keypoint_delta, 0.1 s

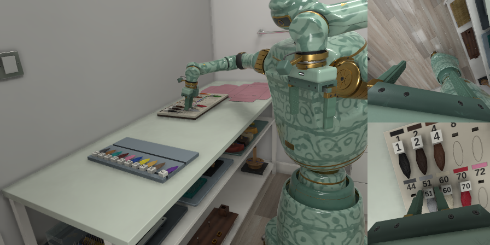R -18 443 1512, -21 97 12, 51 0 86, 29. L 283 239 645, 3 100 1, -26 0 97, 110. Base. Camera 490, -3 33 94, 100 10 0

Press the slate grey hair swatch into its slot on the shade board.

R499498500497501493505501507 L500500500 B500500500
